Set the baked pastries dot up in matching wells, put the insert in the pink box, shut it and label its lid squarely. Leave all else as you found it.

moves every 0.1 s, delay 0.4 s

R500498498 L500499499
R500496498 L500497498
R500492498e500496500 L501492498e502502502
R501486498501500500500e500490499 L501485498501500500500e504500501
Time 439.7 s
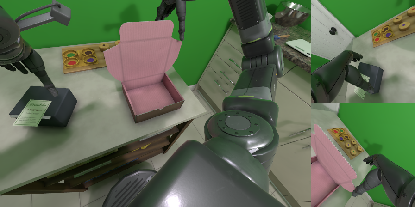C554 R519551367500600500430500571096t515488623i521606624m504606625r487607622l472604602e593553331 L433569313500600500570500429096t515512623i521394624m504394625r487393622l472396602e399534235 E455547

R501479498e500484498 L501479498e506495500
R501475497e498481499 L501475497e507489499
R500471498e493482503 L500473498500500501500e508487500
R499473499500500500500e492484503 L499474499e508487500
R499475499e495483501 L500476499e508485499
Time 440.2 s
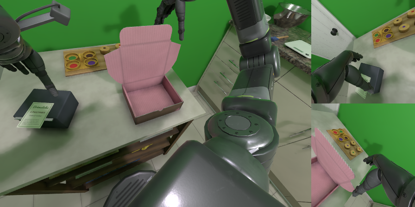C554 R517551369500600500429499571096t515488623i521606624m504606625r487607622l472604602e590555333 L431569314500600501571500429096t515512623i521394624m504394625r487393622l472396602e398538237 E455547

R500475498e498480499 L500475499e507483498
R500476498e500479498 L500477498e507483498
R500476499e499479498 L500477498e507484499
R499476499e499478498 L500476499e507482499
R499476499e500477498 L499476499e507482499
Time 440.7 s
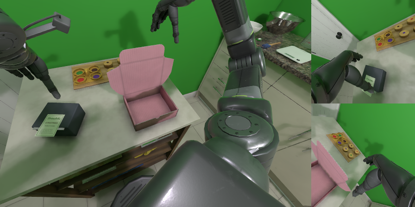C552 R512551374500600500429499570096t515488623i521606624m504606625r487607622l472604602e581558340 L425569319499600500571501429096t515512623i521394624m504394625r487393622l472396602e396544241 E455547

R499476499e501477498 L500477499e506482499
R500478499e500479498 L500479499e505484500
R500480499e500482498 L500481499e505486500
R499479499e499481499 L500478499e505485500
R499478498e500480499 L500479499500500499500e505485500
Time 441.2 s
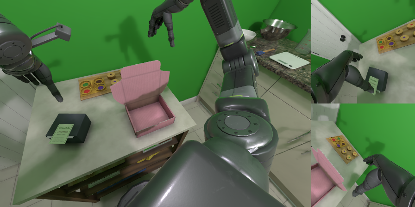C550 R506553379500600500429499570096t515488623i521606624m504606625r487607622l472604602e575561344 L421571324499600500571501430096t515512623i521394624m504394625r487393622l472396602e395549244 E455547

R500479498e500481499 L499480498e505486501
R500479498e500481499 L499480498e505487501
R499479499e500480499 L500479498e505486502
R499481499e500481499 L500481499e505487502
R500481499e500481499 L500481499e505488503
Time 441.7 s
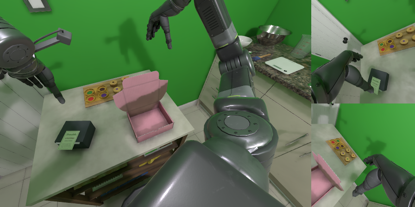C549 R504553381500600500429499570096t515488623i521606624m504606625r487607622l472604602e572561346 L418572326500600500571500430096t515512623i521394624m504394625r487393622l472396602e395552246 E455547

R500481498e500482499 L500482499e505491503
R500485498500500500500e503483498 L500486498e505494503
R500491498e503489498 L500492498e505500503
Re502496499 Le504505502
R500498498500500500500
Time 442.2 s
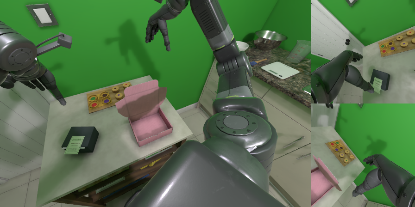C548 R502554382500600500429500570096t515488623i521606624m504606625r487607622l472604602e570562347 L417573327500600500571500430096t515512623i521394624m504394625r487393622l472396602e395556248 E455547

hold
hold
hold
hold
hold
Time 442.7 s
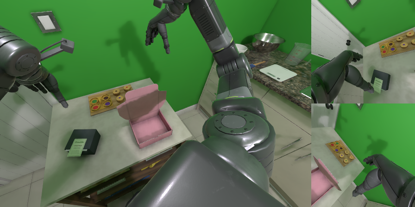C548 R502557383500600500429500570096t515488623i521606624m504606625r487607622l472604602e571563346 L416575328500600500571500430096t515512623i521394624m504394625r487393622l472396602e396561248 E455547

L499500498500500498500
L499502497500501497500
L498505496501502495500e499513497
L498507495502502493500e499520495
L496509494503501491500e499523494
L494511493503501490500e498526490
L492513491504502489500e499529489
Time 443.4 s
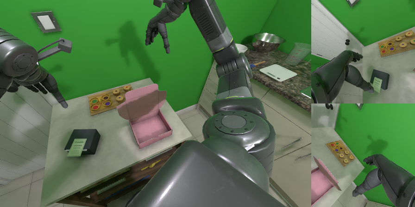C548 R502556383500600500429500570096t515488623i521606624m504606625r487607622l472604602e571563346 L416576327504600500570498429096t515512623i521394624m504394625r487393622l472396602e395563248 E455547

R500498499 L489515489504501489500e499533485
L486517487505500488500e500536482
L483518485506499487500e502538479
L478521481507498487500e504541474
L474523477507497488500e507542471
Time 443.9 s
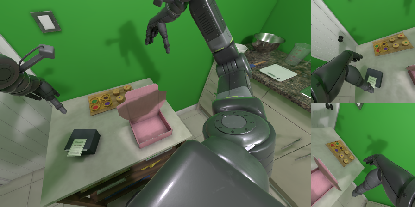C548 R502556383500600500429500570096t515488623i521606624m504606625r487607622l472604602e570563347 L413583324522597506567489427096t515512623i521394624m504394625r487393622l472396602e394577242 E455547

L471526472507495489500e509542468
L468529467506493490500e511541464
L465531462506492491500e513539460
L462533456506490493500e516537456
L461534449505489495500e519534453
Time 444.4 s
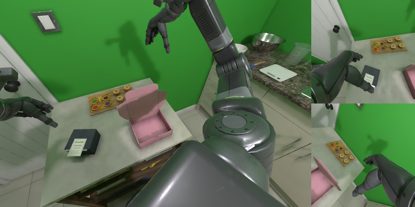C548 R502556383500600500429500570096t515488623i521606624m504606625r487607622l472604602e571563347 L402594315542589518567483428096t515512623i521394624m504394625r487393622l472396602e397598228 E455547

L462535442503488497500e521530451
L462535436502487500500e523526448
L464533431500486502500e524521447
L466530426498486504500e525515447
L470526424496487506500e525510447
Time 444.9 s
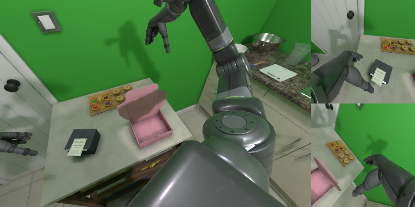C548 R502556383500600500429500570096t515488623i521606624m504606625r487607622l472604602e571563347 L383611292547581535577481439096t515512623i521394624m504394625r487393622l472396602e406617205 E455547

L473522421495488507500e526505447
L477516420493489508500e525500449
L481510422491491510500
L484504426490492511500
L487499430490493511500
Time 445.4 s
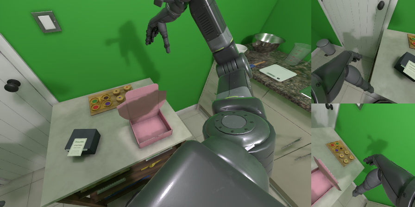C548 R502556383500600500429500570096t515488623i521606624m504606625r487607622l472604602e571563347 L366626256531585541591486460096t515512623i521394624m504394625r487393622l472396602e418624177 E455547

L490494436489494510500e518486461
L492491443489496510500e515484464
L493488449489497510500e513483467
L495486456489498509500e512483472
L496484461490498508500e510483476
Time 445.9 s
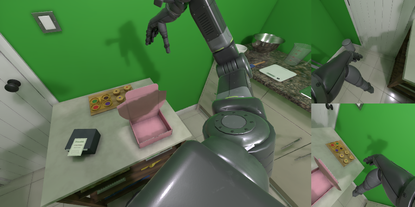C548 R502556383500600500429500570096t515488623i521606624m504606625r487607622l472604602e571563347 L357628218509595529597499475096t515512623i521394624m504394625r487393622l472396602e430620154 E455547

L497485468491499507500e509485480
L497486474492500506500e507486482
L498488480493500505500e505488486
L499491485495500504500e504491490
L499493490496500503500e503493493
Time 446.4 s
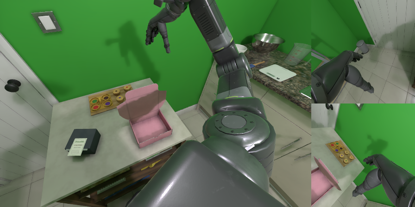C548 R502556383500600500429500570096t515488623i521606624m504606625r487607622l472604602e571563348 L354621195492599512597510478096t515512623i521394624m504394625r487393622l472396602e436612140 E455547

L499495495
L499498498499500501500
L499500500
hold
hold
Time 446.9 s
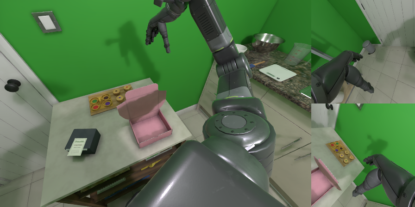C548 R502556383500600500429500570096t515488623i521606624m504606625r487607622l472604602e571563348 L353617187486599504596515476096t515512623i521394624m504394625r487393622l472396602e438608136 E455547

hold
hold
L498499501
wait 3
B500500499
B500500494
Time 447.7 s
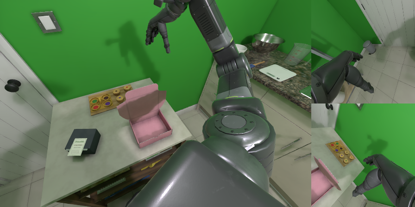C548 R502556383500600500429500570096t515488623i521606624m504606625r487607622l472604602e571563348 L353617187485599504596515476096t515512623i521394624m504394625r487393622l472396602e438608136 E455547

B500500486
B500499478
B501499471
B501499464
B500499457
B500499450
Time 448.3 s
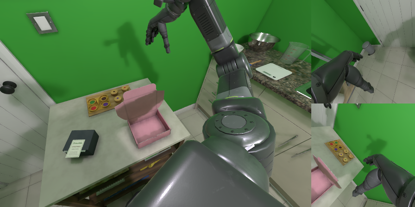C548 R502556383500600500429500570096t515488623i521606624m504606625r487607622l472604602e571563348 L353617187485599504596515476096t515512623i521394624m504394625r487393622l472396602e438608136 E455547

B501499444
B501498439
B501498434
B501498429
B501498425
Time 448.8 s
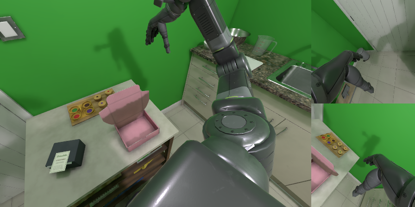C548 R502556383500600500429500570096t515488623i521606624m504606625r487607622l472604602e570563348 L353617187485599504596515476096t515512623i521394624m504394625r487393622l472396602e438608136 E455547

B501498423
B501498420
B500498419
B500498417
B501498418
